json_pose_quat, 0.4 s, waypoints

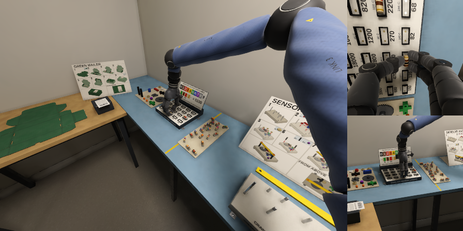R 790 140 53, -11 9 -99, -72 68 14, 4, tips 0 -11 175, 15 14 177, -15 15 177. Camera 138 11 542, 77 13 -62, 16 -99 0
{"arm": {"position": [0.790, 0.140, 0.053], "rotation": [0.031, 0.398, -0.915, -0.063], "gripper": 0.004, "thumb": [0.000, -0.011, 0.175], "index": [0.015, 0.014, 0.177], "middle": [-0.015, 0.015, 0.177]}}

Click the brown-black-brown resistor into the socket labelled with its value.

{"arm": {"position": [0.789, 0.140, 0.045], "rotation": [0.032, 0.398, -0.915, -0.063], "gripper": 0.000, "thumb": [0.000, 0.010, 0.165], "index": [0.015, -0.004, 0.170], "middle": [-0.015, -0.001, 0.170]}}
